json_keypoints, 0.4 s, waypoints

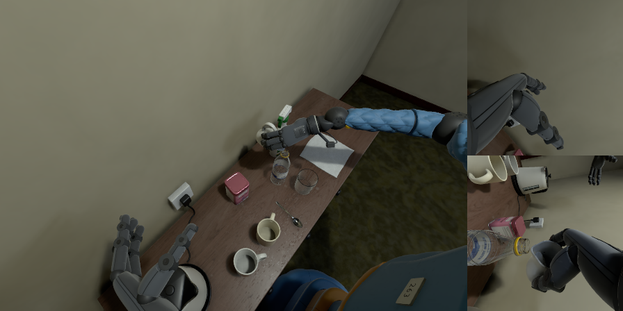R 600 -273 235, 74 4 -67, 13 97 20, 61, tips 17 8 124, 27 84 125, 6 87 125, -15 79 121. L 527 194 525, 53 -85 -2, -83 -52 22, 96, tips 17 13 122, 29 -106 124, 6 -107 125, -18 -107 121. Camera 359 180 888, 39 -39 -83, -75 -67 -3
{"right": {"points": [511.4, -278.4, 315.1, 595.1, -312.4, 226.3, 605.4, -234.1, 242.8], "thumb": [17.1, 8.2, 123.7], "index": [26.9, 83.6, 124.9], "middle": [5.6, 87.1, 124.5], "ring": [-15.5, 79.1, 121.0]}, "left": {"points": [464.2, 296.3, 526.9, 479.3, 164.4, 537.8, 575.2, 224.2, 511.8], "thumb": [16.8, 12.6, 122.0], "index": [29.1, -105.9, 123.5], "middle": [5.6, -106.9, 124.6], "ring": [-18.0, -107.0, 121.0]}}

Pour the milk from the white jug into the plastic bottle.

{"right": {"points": [510.1, -278.7, 315.5, 596.3, -305.5, 229.8, 604.5, -241.5, 243.4], "thumb": [19.7, 41.2, 117.7], "index": [24.9, 62.7, 122.0], "middle": [5.6, 74.5, 122.6], "ring": [-15.6, 78.9, 121.0]}, "left": {"points": [463.9, 296.5, 526.8, 479.0, 164.5, 537.8, 575.0, 224.3, 511.9]}}
